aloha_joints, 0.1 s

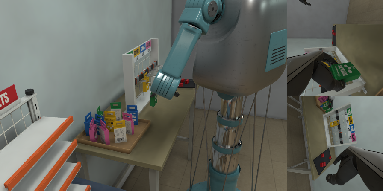R joints 5 100 -51 118 -49 -8 86, 358 -438 286, 44 -28 -85, 59 80 4, 24, tips 15 20 124, 15 74 126, 6 43 74. L joints 0 38 -49 113 -23 -41 2, 375 166 169, 62 33 -72, -50 87 -3, 54, tips 15 -13 125, 24 -82 125, 6 -83 125. Torso joints 509. Base. Camera -557 990 703, 71 -57 -40, -64 -77 -4
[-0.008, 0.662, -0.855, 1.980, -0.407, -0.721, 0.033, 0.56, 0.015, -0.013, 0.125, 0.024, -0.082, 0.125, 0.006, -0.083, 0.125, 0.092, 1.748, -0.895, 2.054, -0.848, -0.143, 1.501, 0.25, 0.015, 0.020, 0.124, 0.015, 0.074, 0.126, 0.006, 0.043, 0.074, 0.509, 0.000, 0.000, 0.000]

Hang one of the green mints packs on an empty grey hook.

[0.123, 0.527, -0.912, 1.907, -0.324, -0.817, -0.055, 0.41, 0.015, -0.018, 0.125, 0.024, -0.080, 0.125, 0.006, -0.081, 0.125, 0.092, 1.747, -0.895, 2.054, -0.848, -0.143, 1.501, 0.25, 0.016, 0.019, 0.124, 0.015, 0.074, 0.126, 0.006, 0.043, 0.074, 0.509, 0.000, 0.000, 0.000]
